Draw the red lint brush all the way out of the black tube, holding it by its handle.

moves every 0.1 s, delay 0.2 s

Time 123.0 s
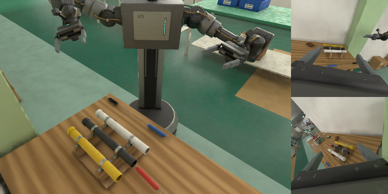C540 R420586433520529407405529488110e357548537 L566591417410507456456496590110e650620496

hold
R500501500 L500501500
R500505500e500505500 L500505500e500505500
R500511500e500511500 L500511500e500511500
R500516500e500516501 L500517500e500517500
R500520500e500521500 L500521500e500520500
R500525500e499525499 L500525500e500524501
R500529500e498528498 L500528500e500526502
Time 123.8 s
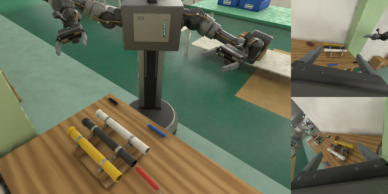C540 R420590433520529407405529488110e357551537 L566595417410507456456496590110e650624496

R500526500e499526499 L500526500e500525501
R500525500e499525499 L500524500e500524500
R500521500e500522500 L500521500e500522500
R500522500e500522500 L500522500e500522500
R500522500e500522500 L500523500e500522500
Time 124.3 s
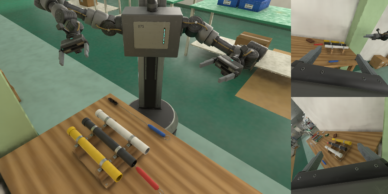C540 R420604433520529407405529488110e357567537 L566609417410507456456496590110e650639497

R500522500e500522500 L500522500e500522500
R500520500e500520501 L500520500e500521500
R500521501e500521500 L500521501e500521500
R500521501e500521500 L500521501e500521500
R500521500e500521500 L500520500e500521500
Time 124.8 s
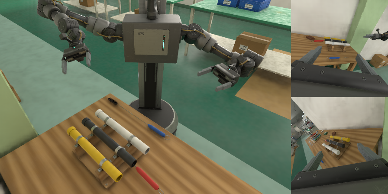C540 R420614433520529406405529488110e357575537 L566619417410507456456496590110e650647497

R500521500e500521500 L500521500e500521499
R500521500e500521500 L500522500e500521500
R500520500e500520500 L500520500e500521500
R500519500e501519500 L500519500e500520499
R500520500e501521500 L500520500e500521499
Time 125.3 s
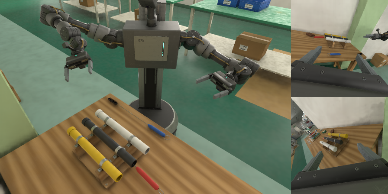C540 R420625433520529407405529488110e357586537 L566630417410507456456496590110e650658497

R500523500e500523500 L500523500e500522500
R500522500e500522500 L500522500e500522500
R500521500e500521500 L500521500e500521500
R500517500e501518501 L500517500e500520499
R500513500e503513502 L500512500e500516497
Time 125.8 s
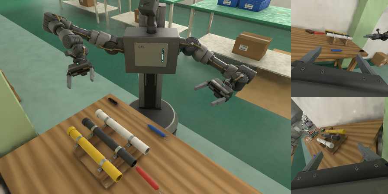C540 R420635433520529406405529488110e357597537 L566640417410507456456496590110e650669497

R500507500e502507502 L500507500
hold
hold
hold
hold
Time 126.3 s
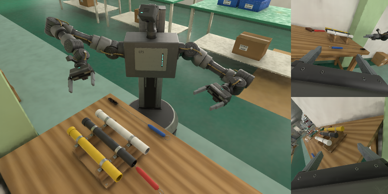C540 R420641433520529407405529488110e357602537 L566646417410507456456496590110e650675496

hold
L496501495497499497500
L492501489495498495497
L486502480491497491500
L481504474489497488491
L478504470487496487500
